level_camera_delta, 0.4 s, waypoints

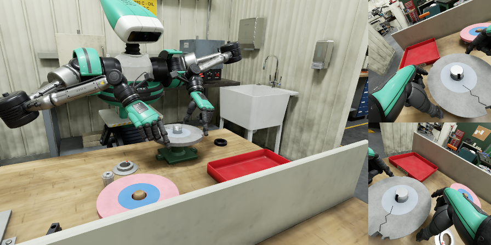R -82 281 645, 21 96 18, 66 0 -75, 72, tips 15 -12 123, 15 106 123, 6 44 74, -10 40 66, -22 39 59. L 46 281 755, -21 96 -17, -65 -1 76, 71, tips 15 12 123, 15 -106 124, 6 -43 75, -10 -40 66, -21 -39 59. Base. Camera 365, 1 33 95, 100 -2 0

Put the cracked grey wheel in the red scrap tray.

R514501512499500500499t500500500i500500500m500500500r500500500l501500500 L486501488500500500499t500500501i500500499m500500500r500500500l500500500 B500500500
